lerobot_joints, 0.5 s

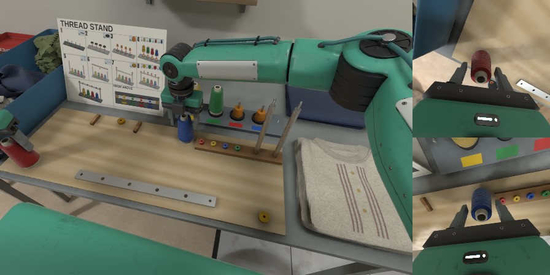R joints 100 -10 -105 73 105 -76 79, 536 214 84, 0 0 -100, 3 -100 0, 66. L joints 100 112 -98 114 -94 93 -155, 313 650 85, 0 0 -100, 39 -92 0, 66. Torso joints 549. Base. Head 15 50. Camera 128 41 537, 62 15 -77, 25 -97 1
{"right_j1.pos": 99.8, "right_j2.pos": -10.4, "right_j3.pos": -104.5, "right_j4.pos": 72.9, "right_j5.pos": 104.6, "right_j6.pos": -76.5, "right_j7.pos": 78.5, "right_grip.pos": 60, "left_j1.pos": 100.3, "left_j2.pos": 112.0, "left_j3.pos": -97.8, "left_j4.pos": 114.4, "left_j5.pos": -93.8, "left_j6.pos": 93.3, "left_j7.pos": -154.7, "left_grip.pos": 60, "t1.pos": 548.8, "forward.pos": 0.0, "left.pos": 0.0, "turn_left.pos": 0.0, "pan.pos": 14.8, "tilt.pos": 49.7}

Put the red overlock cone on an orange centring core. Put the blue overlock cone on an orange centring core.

{"right_j1.pos": 100.4, "right_j2.pos": -10.3, "right_j3.pos": -104.5, "right_j4.pos": 73.0, "right_j5.pos": 105.2, "right_j6.pos": -76.7, "right_j7.pos": 78.4, "right_grip.pos": 35, "left_j1.pos": 100.3, "left_j2.pos": 112.0, "left_j3.pos": -97.6, "left_j4.pos": 114.3, "left_j5.pos": -93.7, "left_j6.pos": 93.4, "left_j7.pos": -154.6, "left_grip.pos": 35, "t1.pos": 548.6, "forward.pos": -0.1, "left.pos": 0.0, "turn_left.pos": 0.0, "pan.pos": 14.6, "tilt.pos": 49.6}
